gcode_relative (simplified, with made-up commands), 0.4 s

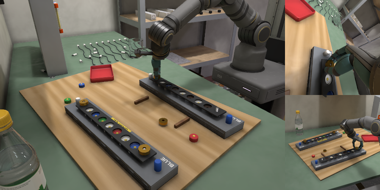R 517 -46 68, 0 0 -100, -49 -87 0, 21, tips 13 22 104, 18 55 105, 4 55 105. Base. Camera 912 654 411, -38 -80 -47, -90 44 -3

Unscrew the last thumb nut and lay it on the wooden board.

G91 G1 X0.2 Y0.8 Z0.3 A0.1 B0.0 C46.0 S5.6
M100 (thumb) 0.5 5.7 -2.9
M100 (index) 0.5 -4.2 -1.1
M100 (middle) -0.4 -1.7 -0.9
